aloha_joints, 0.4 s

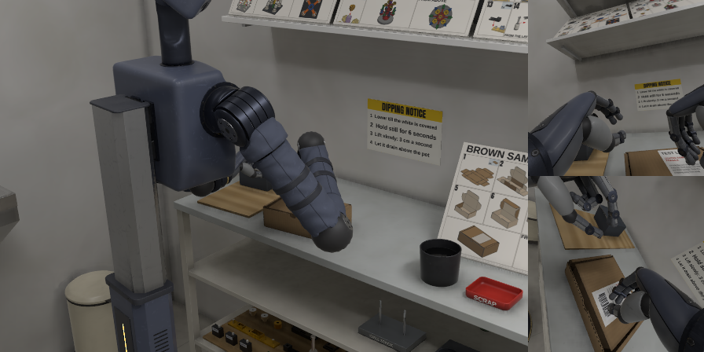R joints 23 26 -46 121 32 -77 8, 422 -24 106, 2 0 -100, 64 77 1, 4, tips 15 37 124, 21 57 125, 4 57 125, -13 57 122, -28 59 110. L joints 6 43 -74 128 102 79 -58, 395 109 171, 84 -28 -47, -54 -40 -74, 18, tips 15 -30 124, 24 -64 125, 6 -63 126, -10 -40 66, -21 -39 60. Torso joints 841. Base. Camera -806 -1396 878, 58 73 -36, 77 -63 -4
[0.101, 0.744, -1.294, 2.236, 1.774, 1.373, -1.010, 0.19, 0.015, -0.030, 0.124, 0.024, -0.064, 0.125, 0.006, -0.063, 0.126, -0.010, -0.040, 0.066, -0.021, -0.039, 0.060, 0.400, 0.448, -0.801, 2.106, 0.557, -1.340, 0.133, 0.05, 0.015, 0.037, 0.124, 0.021, 0.057, 0.125, 0.004, 0.057, 0.125, -0.013, 0.057, 0.122, -0.028, 0.059, 0.110, 0.841, 0.000, 0.000, 0.000]

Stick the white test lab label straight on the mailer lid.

[0.091, 0.759, -1.296, 2.258, 1.766, 1.379, -1.015, 0.31, 0.015, -0.021, 0.124, 0.024, -0.073, 0.125, 0.006, -0.072, 0.126, -0.010, -0.040, 0.066, -0.021, -0.039, 0.060, 0.421, 0.486, -0.762, 2.143, 0.618, -1.372, 0.129, 0.16, 0.015, 0.028, 0.124, 0.021, 0.065, 0.125, 0.004, 0.065, 0.125, -0.013, 0.065, 0.122, -0.028, 0.066, 0.110, 0.841, 0.000, 0.000, 0.000]
